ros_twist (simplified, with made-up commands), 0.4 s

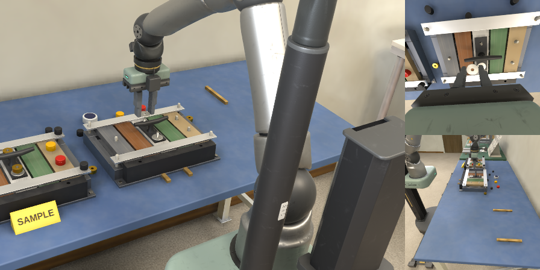R 552 19 915, 0 0 -100, 0 -100 0, 28. Base. Camera -492 622 1592, 68 -52 -52, -55 -83 11

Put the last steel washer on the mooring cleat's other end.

twist: {linear: {x: 0.108, y: -0.065, z: -0.071}, angular: {x: 0.00, y: 0.00, z: 0.00}}
gripper: {position: 0.016}
cmd_vel: {linear: {x: 0.000, y: 0.000}, angular: {z: 0.000}}
